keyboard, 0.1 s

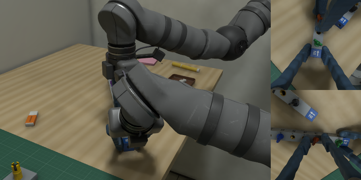R -28 364 566, 1 100 -1, 45 -1 -89, 29. L -12 387 487, -11 81 57, 98 0 19, 24. Camera 1207, 1 46 89, 100 -1 0

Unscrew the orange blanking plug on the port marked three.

R> e12 L> x24
